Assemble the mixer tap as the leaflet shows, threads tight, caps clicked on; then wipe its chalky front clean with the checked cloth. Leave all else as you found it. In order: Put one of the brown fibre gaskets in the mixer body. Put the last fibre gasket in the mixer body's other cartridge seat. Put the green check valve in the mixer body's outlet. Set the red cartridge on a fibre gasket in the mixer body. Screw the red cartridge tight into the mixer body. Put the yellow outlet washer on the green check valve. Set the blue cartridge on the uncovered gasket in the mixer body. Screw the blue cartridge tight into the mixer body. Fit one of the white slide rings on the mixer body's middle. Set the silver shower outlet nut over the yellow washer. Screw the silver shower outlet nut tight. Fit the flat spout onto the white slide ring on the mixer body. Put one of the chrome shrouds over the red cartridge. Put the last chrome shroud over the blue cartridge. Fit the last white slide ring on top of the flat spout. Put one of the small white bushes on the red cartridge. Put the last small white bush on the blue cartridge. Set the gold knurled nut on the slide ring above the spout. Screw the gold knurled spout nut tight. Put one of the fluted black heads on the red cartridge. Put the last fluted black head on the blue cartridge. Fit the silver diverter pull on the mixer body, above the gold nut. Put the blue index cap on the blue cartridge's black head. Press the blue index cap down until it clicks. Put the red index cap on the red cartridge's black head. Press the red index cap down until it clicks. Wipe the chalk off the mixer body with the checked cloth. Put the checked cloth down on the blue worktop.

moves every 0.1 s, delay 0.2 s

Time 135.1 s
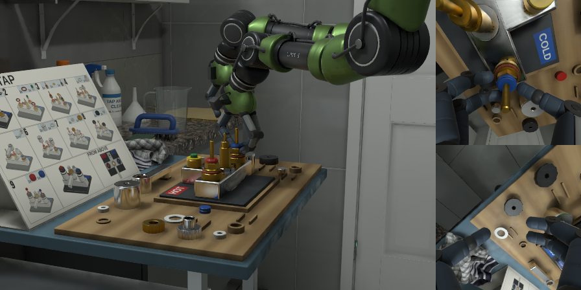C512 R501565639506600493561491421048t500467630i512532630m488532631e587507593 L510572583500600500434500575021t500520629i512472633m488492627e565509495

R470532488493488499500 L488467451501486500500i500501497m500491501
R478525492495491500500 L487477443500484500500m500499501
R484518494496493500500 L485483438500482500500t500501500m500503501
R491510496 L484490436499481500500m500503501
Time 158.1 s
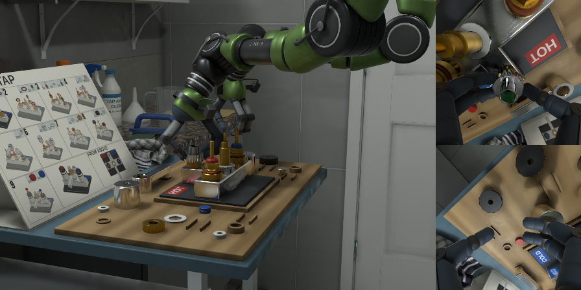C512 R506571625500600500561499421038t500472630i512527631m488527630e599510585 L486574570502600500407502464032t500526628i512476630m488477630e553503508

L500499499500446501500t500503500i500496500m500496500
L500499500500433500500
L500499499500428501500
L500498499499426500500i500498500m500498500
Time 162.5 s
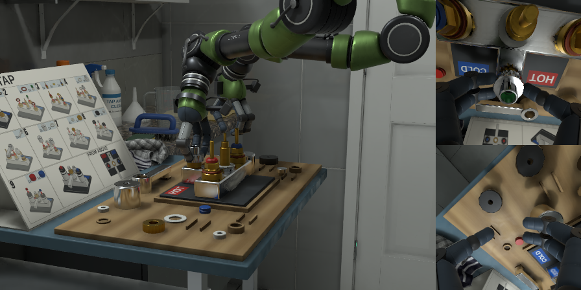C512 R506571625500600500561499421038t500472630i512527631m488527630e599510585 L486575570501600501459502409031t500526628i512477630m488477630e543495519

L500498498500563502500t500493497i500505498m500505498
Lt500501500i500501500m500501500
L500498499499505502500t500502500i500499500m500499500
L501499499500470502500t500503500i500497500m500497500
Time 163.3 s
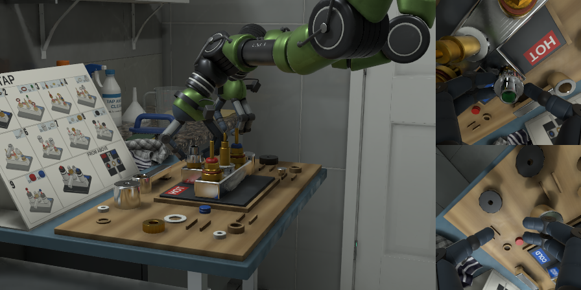C512 R506571625500600500561500421038t500472630i512527631m488527630e599510585 L486575570501600501411501454038t500529628i512474630m488474630e552503509

L500498499499425500500i500498500m500498500
L500498498499425499500t500500501
L501498498499425499500t500496501i500505500m500505500
L501497497499425499500t500501501i500505500m500505500
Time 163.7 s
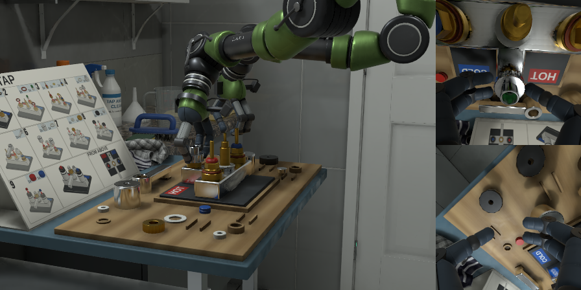C512 R506571625500600500561499421038t500472630i512527631m488527630e599510585 L486575570500600502472501404041t500530628i512472630m488472630e542494521

L501497497499437499500i500505500m500505500
L501497497499459499500t500498499i500500499m500500499
Lt500492497i500503499m500503499
Lt500487494i500506497m500506497
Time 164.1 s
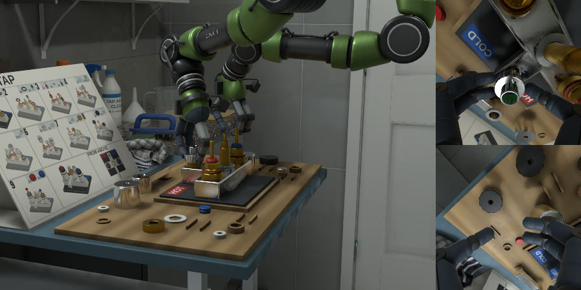C512 R506571625500600500561499421038t500472630i512527631m488527630e599510585 L486575570499600501551501414038t500531630i512475630m488476630e531484526

Lt500499500i500501500m500501500
Lt500496499i500504499m500504499
L501498500500504500500t500491496i500508497m500508497
L501499499500523500500t500487494i500510496m500510496
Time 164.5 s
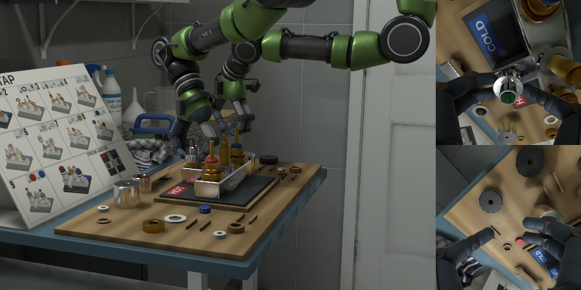C512 R506571625500600500561499421038t500472630i512527631m488527630e599510585 L486575570500600500565500424033t500526628i512476630m488476630e529482526

L501499499501546500500
L501499499501563500500t500487494i500510496m500510496
L501499499500571500500
L501498499499574500500
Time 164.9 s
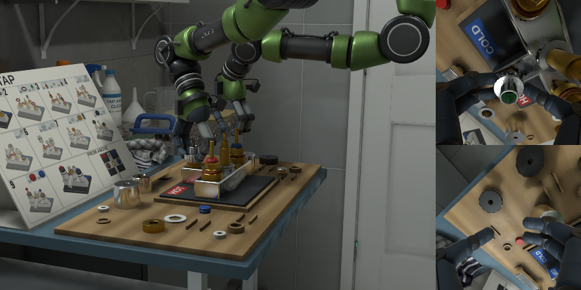C512 R506571625500600500561499421038t500472630i512527631m488527630e599510585 L486575570500600500549500413032t500527628i512477630m488478630e531484527

L501498499499576501500
L501498499499576501500
L501498498499576502500
L500498498499576502500
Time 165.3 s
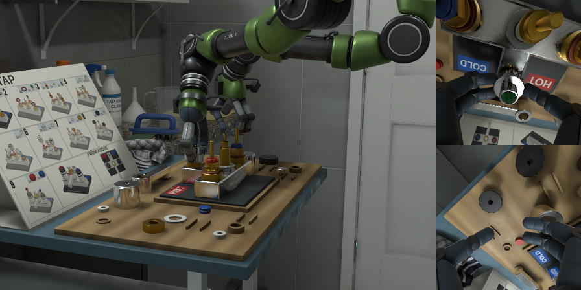C512 R506571625500600500561499421038t500472630i512527631m488527630e599510585 L486575570501600501472502404032t500526628i512477630m488478630e542493521

L500498498499571502500t500490496i500508497m500508497
L500498498500550502500t500497499i500503499m500503499
L500499498500522502500t500501500i500499500m500499500
L500499499500486501500t500502500i500498500m500498500
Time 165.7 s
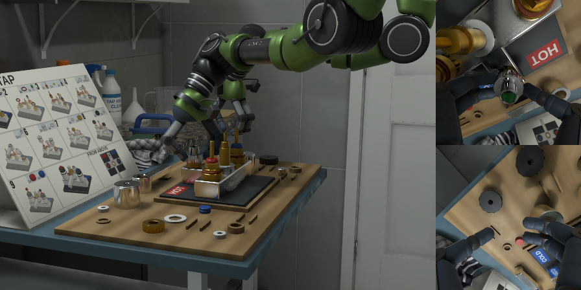C512 R506571625500600500561499421038t500472630i512527631m488527630e599510585 L486575570501600500410501457032t500526628i512477630m488477630e552503509

L501500499500457500500t500503500i500497500m500497500
L501500500500438500500t500503500
L501500499500429500500t500501500
L500498499499426500500i500497500m500497500
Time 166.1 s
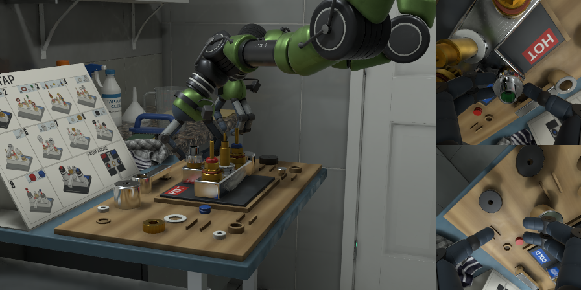C512 R506571625500600500561500421038t500472630i512527631m488527630e599510585 L486574570500600500408501460036t500528628i512475631m488475631e553503509

L500498498499426500500t500500501i500497500m500497500
L501498498498426500500
L501498497498426499500t500501501i500505500m500505500
L501497497499426499500i500505500m500505500
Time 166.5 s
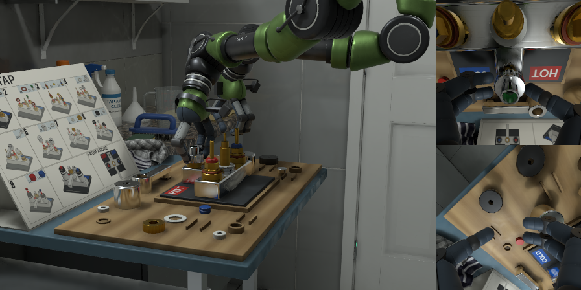C512 R506571625500600500561499421038t500472630i512527631m488527630e599510585 L486575570500600502464502407041t500530629i512472631m488472631e543495520

L501497497499430499500i500505500m500505500
L501497497499451499500t500498500i500500499m500500499
L502498497499478499500t500492497i500503498m500503498
L502498497500515499500t500487495i500507497m500507497
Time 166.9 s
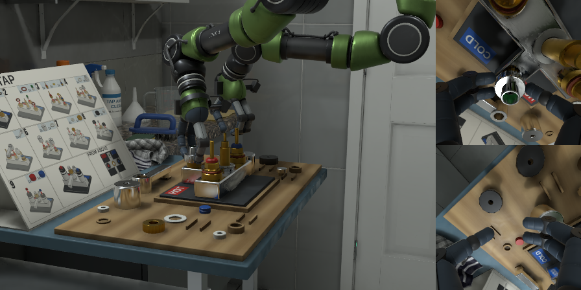C512 R506571625500600500561499421038t500472630i512527631m488527630e599510585 L485575570499600501543501410038t500531630i512476631m488476631e532484527

L502499499501544499500t500485493i500509497m500509497
L501498500501563500500i500509497
L502498499500572500500t500487494i500511496m500509497
L502498499499575501500
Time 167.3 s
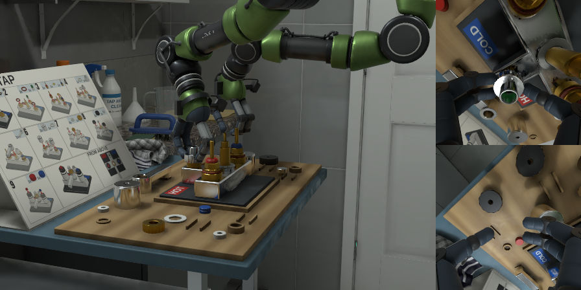C512 R506571625500600500561499421038t500472630i512527631m488527630e599510585 L485575570500600500546500411032t500526628i512477630m488478629e531484527

L502498499499576501500
L501498498499576501500
L501498498499577501500
L501498498499577502500
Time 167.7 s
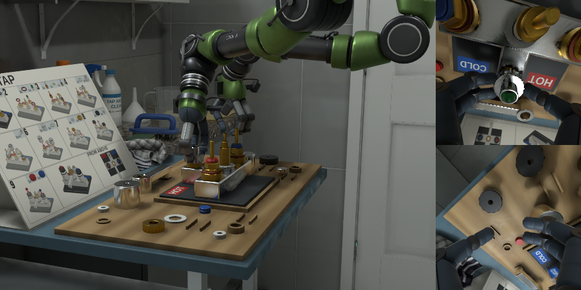C512 R506571625500600500561499421038t500472630i512527631m488527630e599510585 L486575570501600502469502405032t500526628i512477630m488478630e542494521

L501498498499572502500t500490496i500508497m500507497
L500498498499551502500t500497499i500503499m500503499
L500499498500523502500t500501500i500499500m500499500
L500499498500487502500t500502500i500498500m500498500
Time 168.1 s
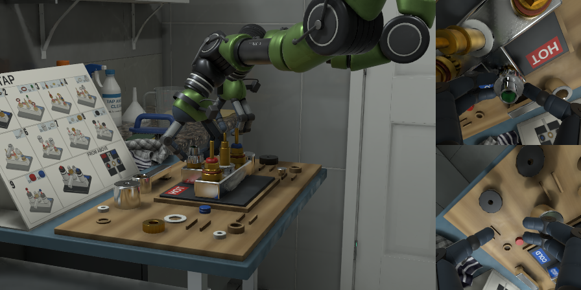C512 R506571625500600499561499421038t500472630i512527631m488527630e599510585 L486575570502600501409502459032t500526628i512477630m488478630e552503509

L500499498500457501500t500503500i500497500m500497500
L500499499500437501500t500503500i500497500m500497500
L500499499500428501500
L500499500499426500500t500499500i500497500m500497500
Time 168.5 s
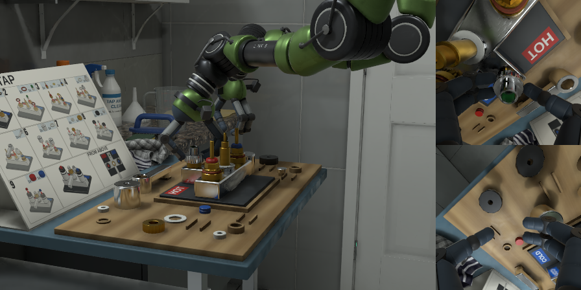C512 R506571625500600500561500421038t500472630i512527631m488527630e599510585 L486575570501600500407501462036t500529628i512475630m488475630e553503508

L501498499499425500500t500500501m500497500
L501497498499425499500
L501497497499425499500t500501501i500504500m500504500
L501498497499425499500i500505500
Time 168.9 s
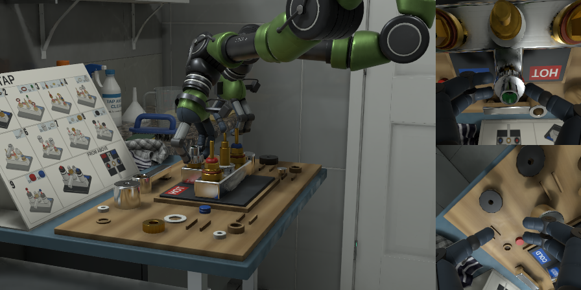C512 R506571625500600500561499421038t500472630i512527631m488527630e599510585 L486575570500600501463501407041t500530629i512472631m488472630e543495520

L501498497499429499500i500505500
L501498497499450499500t500498499i500501500m500501500
L501498498499478499500t500493498i500503499m500503499
L501498498500514499500t500495500i500502500m500502500
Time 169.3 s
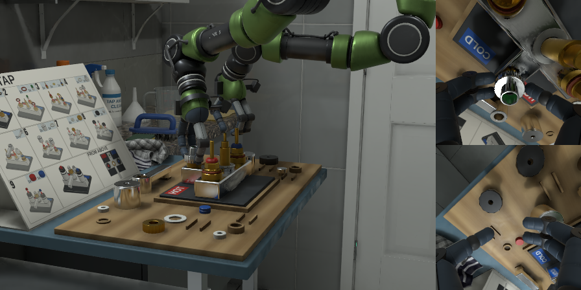C512 R506571625500600500561499421038t500472630i512527631m488527630e599510585 L486575570499600501543501410038t500531630i512475631m488475630e532484526

L501498499501544499500t500499500i500500501
L502498499501563500500t500496499i500504499m500503500
L502499499500572500500t500490495i500508497m500506498
L502499499499574501500t500486493i500511495m500509496
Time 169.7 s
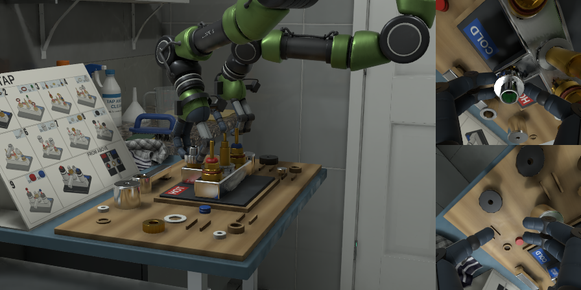C512 R506571625500600500561499421038t500472630i512527631m488527630e599510585 L485575570500600500546500411034t500528629i512476631m488477630e531483527

L501499498499575501500i500509496
L501499498499576501500t500486494i500510496m500510496
L501499498499576501500t500487494
L501499498499576501500
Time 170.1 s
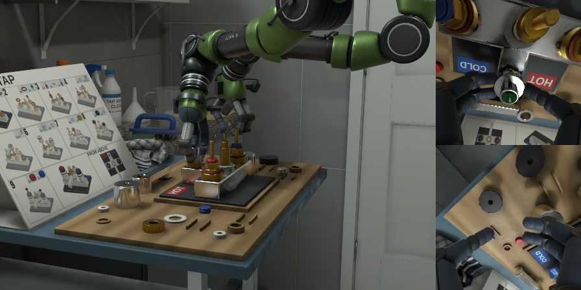C512 R506571625500600500561499421038t500472630i512527631m488527630e599510585 L486575570501600501468501405032t500526628i512478630m488478630e542494521

L500498498500571502500t500490496i500508497m500507497
L500498498500550502500t500497499i500503499m500503499
L500499498500522502500t500501500i500499500m500499500
L500499498500485501500t500502500i500498500m500498500
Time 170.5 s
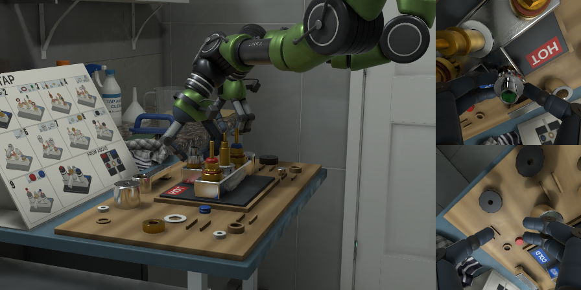C512 R506571625500600500561499421038t500472630i512527631m488527630e599510585 L486575570502600500408502460031t500526628i512477630m488478630e552503509

L501500499500456501500t500504500i500497500m500497500
L500500499500436500500i500497500m500497500
L500499500500428500500
L500498499499425500500t500499500i500496500m500496500
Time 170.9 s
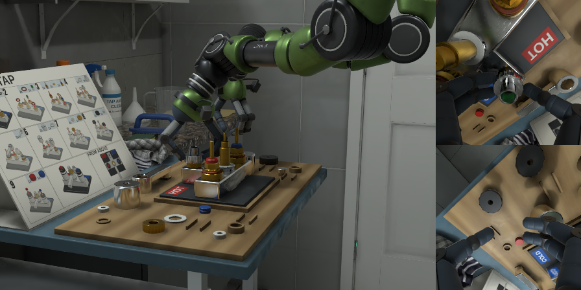C512 R506571625500600500561500421038t500472630i512527631m488527630e599510585 L486575570501600500407501463036t500529629i512475631m488475631e553503508

L501498499499425500500t500500501
L501498498498424500500
L501498497499425500500i500505500m500505500
L501497497499425499500m500505500
